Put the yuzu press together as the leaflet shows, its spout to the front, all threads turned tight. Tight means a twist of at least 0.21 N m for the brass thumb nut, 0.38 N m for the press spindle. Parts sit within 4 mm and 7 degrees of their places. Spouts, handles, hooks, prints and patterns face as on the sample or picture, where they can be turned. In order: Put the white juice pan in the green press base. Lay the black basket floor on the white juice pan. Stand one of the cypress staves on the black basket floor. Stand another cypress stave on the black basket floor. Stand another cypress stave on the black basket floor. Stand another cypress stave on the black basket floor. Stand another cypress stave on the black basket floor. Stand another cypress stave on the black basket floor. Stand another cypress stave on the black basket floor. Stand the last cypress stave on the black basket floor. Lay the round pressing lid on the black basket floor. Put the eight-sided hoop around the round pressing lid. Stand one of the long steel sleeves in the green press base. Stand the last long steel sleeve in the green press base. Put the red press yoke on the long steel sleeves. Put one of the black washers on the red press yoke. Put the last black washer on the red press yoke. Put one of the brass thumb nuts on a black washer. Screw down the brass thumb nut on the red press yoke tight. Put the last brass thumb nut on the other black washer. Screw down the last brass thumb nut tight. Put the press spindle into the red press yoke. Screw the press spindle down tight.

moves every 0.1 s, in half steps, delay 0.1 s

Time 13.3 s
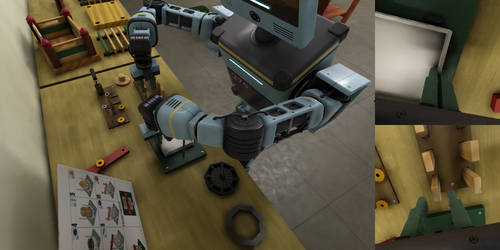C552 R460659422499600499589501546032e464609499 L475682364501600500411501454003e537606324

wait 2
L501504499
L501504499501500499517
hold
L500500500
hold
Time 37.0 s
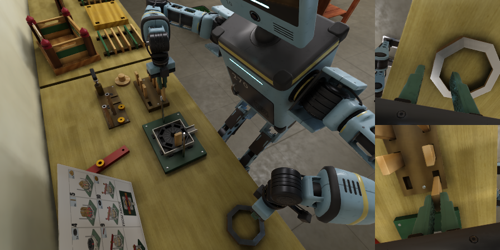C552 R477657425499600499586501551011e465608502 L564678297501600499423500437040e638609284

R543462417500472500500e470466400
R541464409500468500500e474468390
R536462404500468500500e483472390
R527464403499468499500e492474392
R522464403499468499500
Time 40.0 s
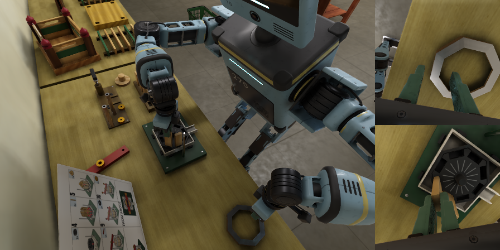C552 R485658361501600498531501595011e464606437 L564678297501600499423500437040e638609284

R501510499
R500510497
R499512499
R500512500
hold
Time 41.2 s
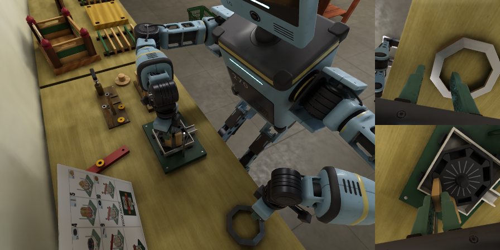C552 R485661361500600498532502595024e464608436 L564678297501600499423500437040e638609284

hold
hold
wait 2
R499482501
R496466504500500500508
R480466519500506500500
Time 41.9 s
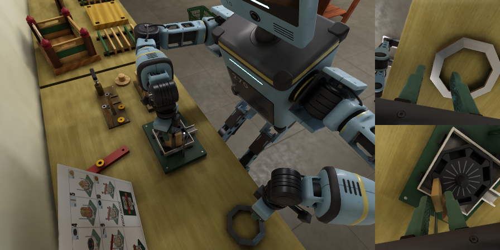C552 R485660361500600498532501595024e464608437 L564678297501600499423500437040e638609284

R463478537500514500500e486484541
R446488556500522500500e479488566
R437496570500526500500
R438500580500528500500
R443504586501528499500
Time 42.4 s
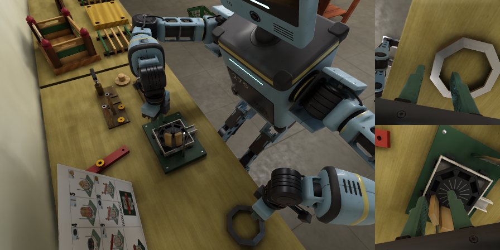C552 R473654375500600498547502588032e459605454 L564678297501600499423500437040e638609284

R447500587501528499500e490502592
R450500587500528500500e495500592
R454500592501528501500e501502592
R461500593503528500500e507502592
R466500595500528500500e514500594
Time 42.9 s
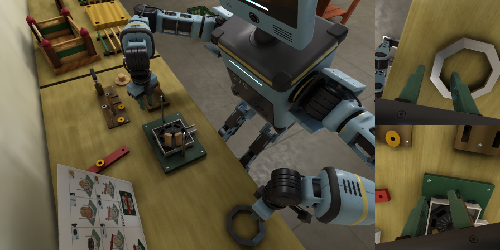C552 R460654399500600498569502573032e459606480 L564678297501600499423500437040e638610284

R473504597500528500500
R480502598503528500500
R485502599503526500500
R488500587500524500500
R492506573500520500500
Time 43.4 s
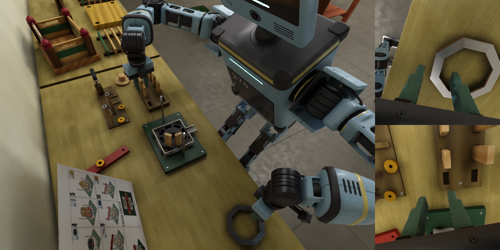C552 R454655425499600498585502553032e466608504 L564678297501600499423500437040e638609284

R494516546501512499500
R498524521
R500518506500502500500
R499508501
hold
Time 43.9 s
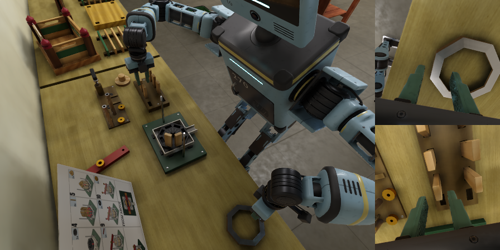C552 R453659434500600498589501546032e469610510 L564678297501600499423500437040e638609284

hold
R501518499
R501536499
R500536500
R500526500
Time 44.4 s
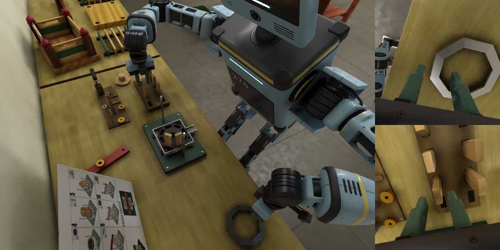C552 R453664434499600499589501546032e469612510 L564678297501600499423500437040e638609284

R500514500
hold
hold
R500500500501500501468
hold
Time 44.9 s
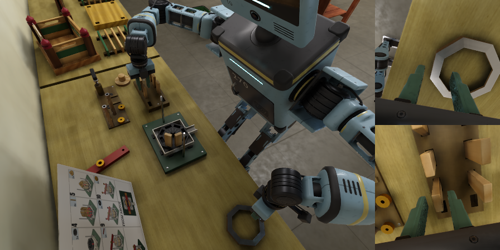C552 R453667434499600499589501546032e469612510 L564678297501600499423500437040e638609284

hold
hold
hold
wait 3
R500480500
R503462497e499482499
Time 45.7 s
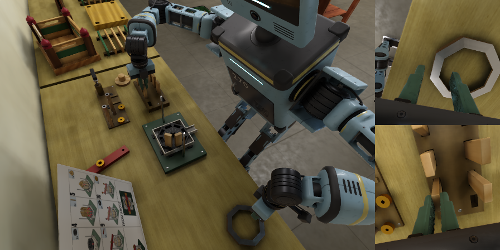C552 R453666434499600499589501546011e469612510 L564678297501600499423500437040e638609284

R519456485500506500500
R541460473501514499500
R561464457499520499500
R574470445499524499500
R579472438500528500500
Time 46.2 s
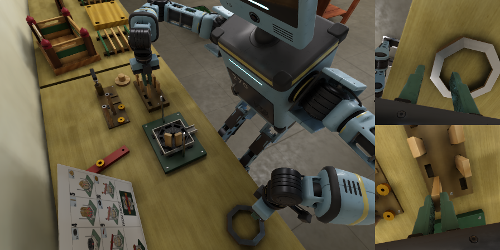C552 R461656428499600499593501538011e467608506 L564678297501600499423500437040e638610284

R577472433501528499500e473472421
R573472429500528497500e479468416
R569472425499530499500e483464406
R564474422499530499500
R559472417500528500500
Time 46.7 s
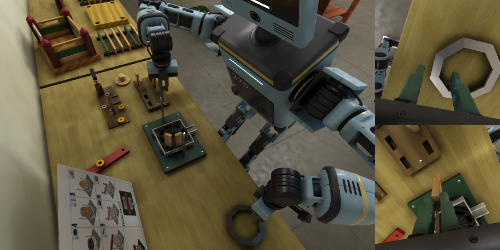C552 R481649410499600499599501512011e460601484 L564678297501600499423500437040e638609284

R554472414500528500500
R548472411500530500500e512464396
R543472408499530499500
R540474408499528499500
R534476413497524500500
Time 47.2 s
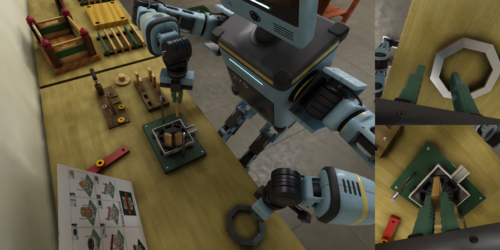C552 R495641386500600500599500485011e462592456 L564678297501600499423500437040e638609284

R527484426499520501500
R517504451500514500500
R509526475500508500500e506506478
R502542490e499516490
R500546497e494522497
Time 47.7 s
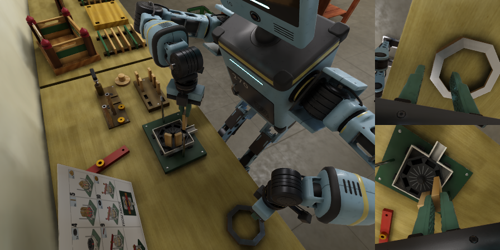C552 R501641369500600500595500469011e467591438 L564678297501600499423500437040e638610284

R501548501e493522501
R501548501e493524501
R500544500e494522500
R500536500e496518498
R500520500e497512500
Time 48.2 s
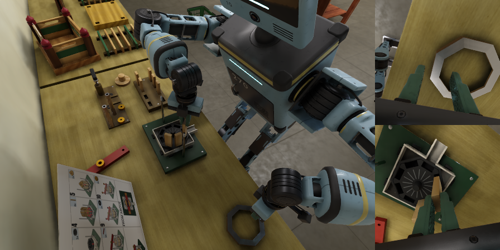C552 R501653369500600500595500469011e466596438 L564678297501600499423500437040e638610284

R500508500e500500500
Re500500500
hold
hold
R500504500499500501500
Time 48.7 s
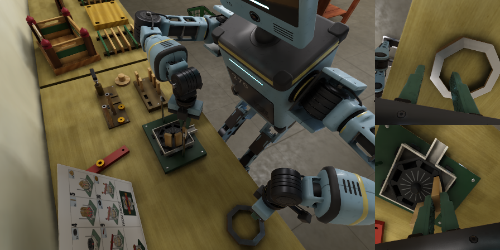C552 R501656369500600500595500469011e465597438 L564678297501600499423500437040e638610284

R500508500
R499512501
R497512500
R499512499
R501510499
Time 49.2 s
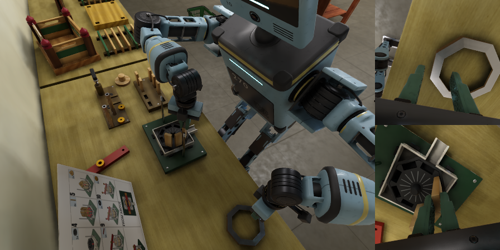C552 R501658369499600499595501469011e465599438 L564678297501600499423500437040e638610284

R501510501
R500512500
R500512500
R500510500
R500506500
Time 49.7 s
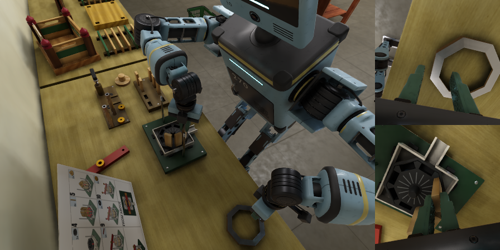C552 R501661369499600499595501469011e465600437 L564678297501600499423500437040e638610284

hold
hold
R500502500
R500502500499500501513
hold
hold
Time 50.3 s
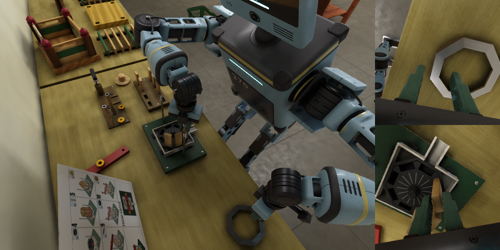C552 R501661369498600499595501469023e465600437 L564678297501600499423500437040e638610284

hold
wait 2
R499482501
R498466507500500500508
R498466527500494500500
R497476552501486499500e486484549
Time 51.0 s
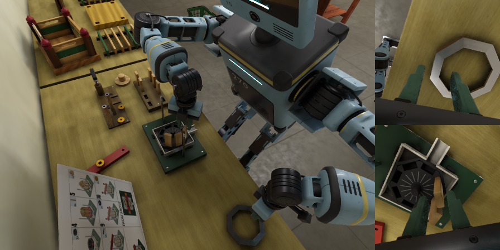C552 R501657370498600498595501470032e465599438 L564678297501600499423500437040e638610284

R490486577501478499500e481488570
R485496593500474500500
R481500600500472500500
R475502600501472499500
R470500597503472500500
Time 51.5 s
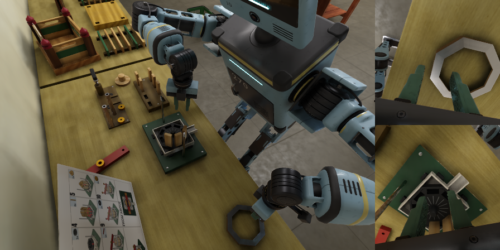C552 R496655396499600498600501494032e459598464 L564678297501600499423500437040e638610284

R466500595503472500500e500510609
R459502593500470500500e511508618
R453502590500470500500e519516620
R449502589503472500500
R443500583503472500500
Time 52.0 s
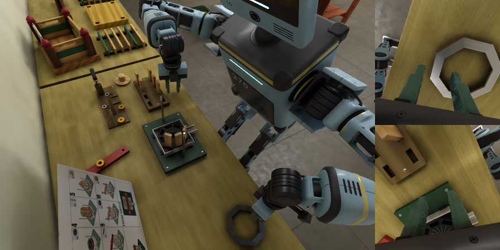C552 R487655418499600498598501518032e461601489 L564678297501600499423500437040e638610284

R439502579501472501500
R437502576501472501500
R441502566501476499500
R451506554501480499500
R468516533501486501500
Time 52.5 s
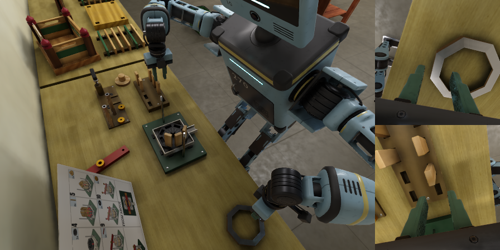C552 R471655439500600499591500541032e472608514 L564678297501600499423500437040e638609284

R484524515
R494518505500498500500
R499508501
hold
hold
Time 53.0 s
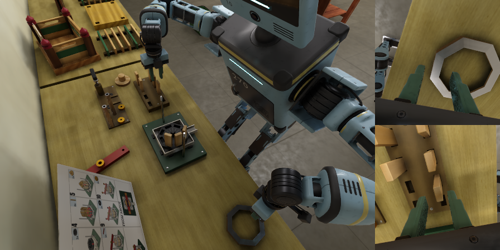C552 R468659442500600499589501545032e475610519 L564678297501600499423500437040e638609284

R501518499
R501534499
R501536499
R500526500
R500514500
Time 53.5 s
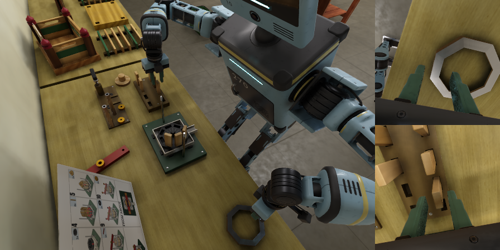C552 R468666442500600499589501545032e475612519 L564678297501600499423500437040e638609284

hold
hold
R501500501500500500468
hold
R500500500
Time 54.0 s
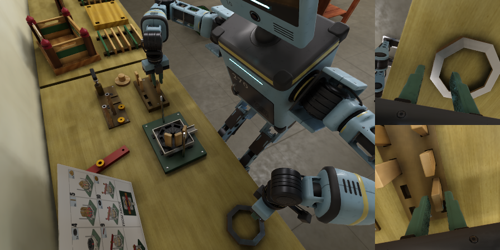C552 R468667442500600499589501545016e475612519 L564678297501600499423500437040e638609284

hold
hold
hold
R500480500
R497462494e495480494
R494460473e483478473
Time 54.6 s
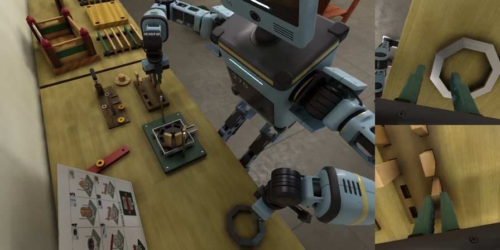C552 R468664442500600499589501545011e475610519 L564678297501600499423500437040e638609284

R489468447e465480448
R484480419
R484486398
R490488389
R495488389
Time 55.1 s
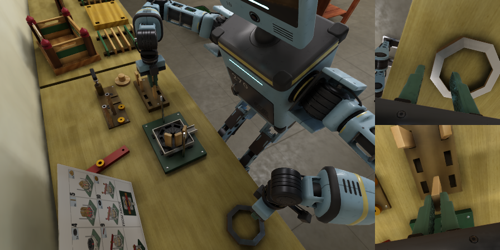C552 R465657426500600499589500546011e466606503 L564678297501600499423500437040e638610284

R502488391e473480392
R509488390
R519486392
R531488395
R538490397
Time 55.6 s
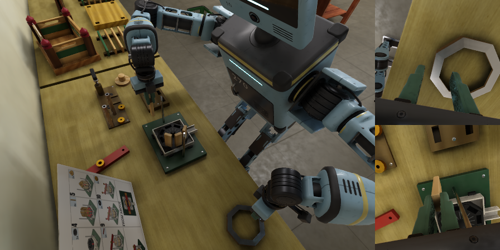C552 R467653393500600500589500545011e459602467 L564678297501600499423500437040e638610284

R543490400e512486401
R541494409e517488410
R535498423e518494426
R523512451
R512522475
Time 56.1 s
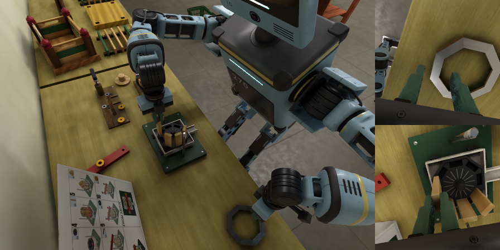C552 R476652370500600500589500545011e462600447 L564678297501600499423500437040e638610284

R504520493
hold
hold
hold
hold
R500504500497500500500
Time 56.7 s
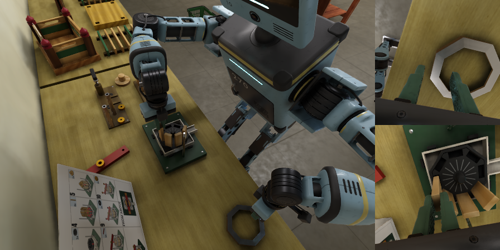C552 R478655367500600499589500545011e462602443 L564678297501600499423500437040e638610284

R500508500
R500512500
R500512500499500499500
R501512501
R501510501
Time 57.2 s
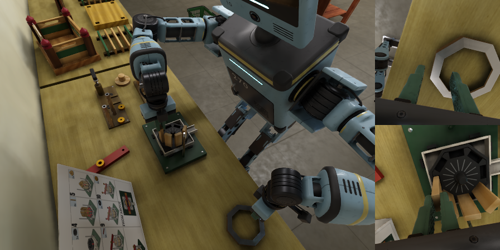C552 R478657367500600497589501545011e462603444 L564678297501600499423500437040e638610284

R500512500
R499512499
R499512499
R500510500
hold
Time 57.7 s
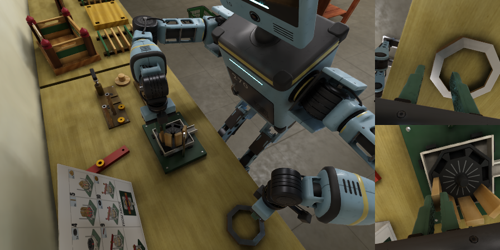C552 R478660367501600497589501545011e462605444 L564678297501600499423500437040e638610284

hold
hold
R500502500500500500513
hold
hold
hold
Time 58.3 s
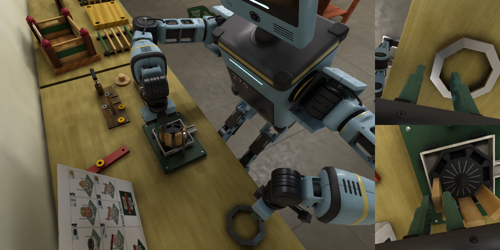C552 R478661367500600497589501545024e462605444 L564678297501600499423500437040e638610284

hold
hold
hold
R499482501
R494466505500500500508
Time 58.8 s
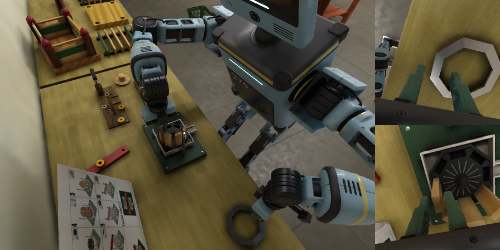C552 R478660367500600497589501545024e462605444 L564678297501600499423500437040e638610284

R478464523e495480527
R460476545e490482548
R445490565
R438498577
R439502587503500500500
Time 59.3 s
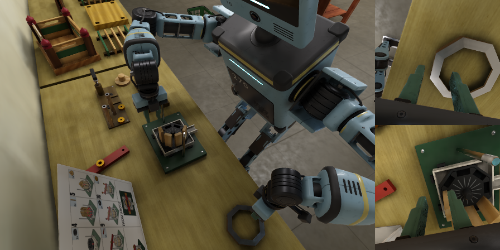C552 R469654378500600497589501545032e460602454 L564678297501600499423500437040e638610284

R445500590
R450500593e500504591
R454502595e507498595
R458502596
R463500598501500501500
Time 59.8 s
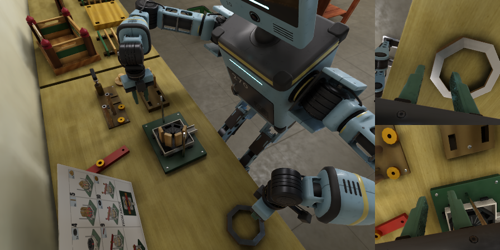C552 R455654403500600498589501546032e459604479 L564678297501600499423500437040e638610284

R470502602
R474500604
R479500604
R484500603
R488502593503500500500
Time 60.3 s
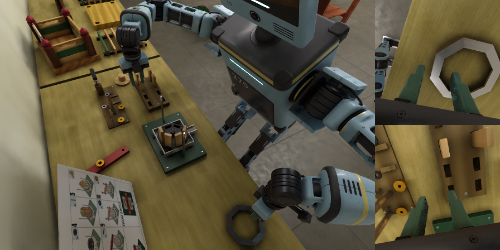C552 R448655431499600498589501546032e466607504 L564678297501600499423500437040e638609284

R493506578
R497516549
R499526525
R500520508
hold
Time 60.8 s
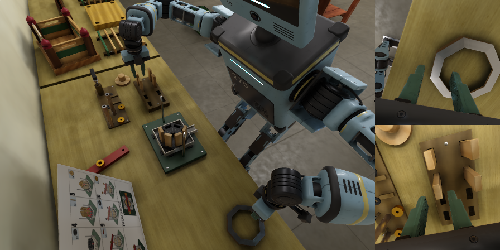C552 R447659446499600499589501546032e475610518 L564678297501600499423500437040e638609284

hold
R500518500
R499536499
R500536500e499504499
R500526500e500498500
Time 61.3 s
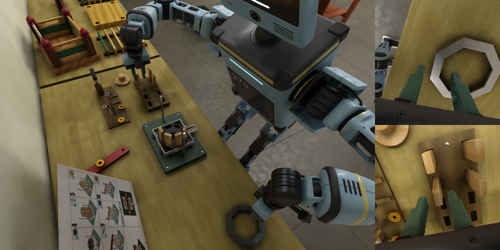C552 R446665446500600499589501546032e474611518 L564678297501600499423500437040e638609284

R500514500
hold
hold
R500500500500500500468
hold
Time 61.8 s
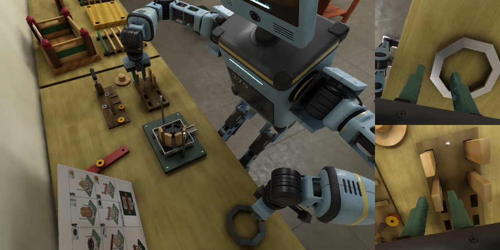C552 R446667446499600499589501546032e475611518 L564678297501600499423500437040e638609284

hold
hold
hold
hold
R500480500
R502460496
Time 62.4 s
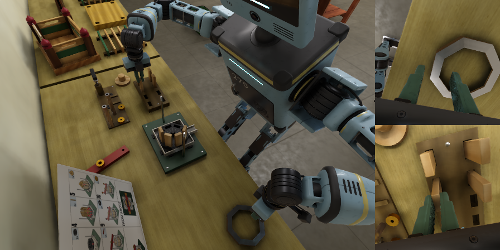C552 R447666446499600499589501546011e475611518 L564678297501600499423500437040e638609284

R516450479
R533452459
R549456438
R558460427
R564460422e470470435
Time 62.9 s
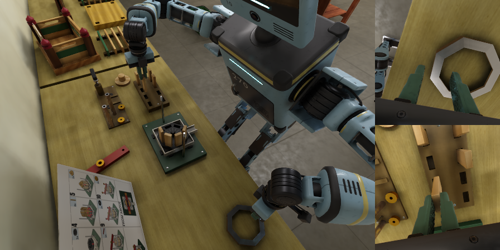C552 R454654436499600499589501546011e471608513 L564678297501600499423500437040e638609284

R564460422e470464427
R562460420e472468423
R564462422e476468419
R564460422e482462413
R562466420
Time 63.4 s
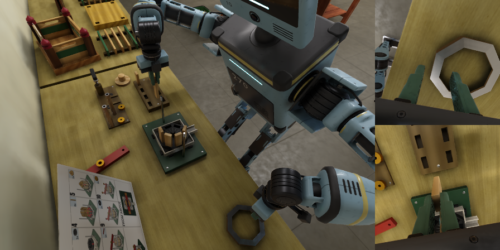C552 R473642412499600500589501546011e462597488 L564678297501600499423500437040e638610284

R564474419
R566482419
R567486416e505472400
R565490417e512472401
R562494423e517478404
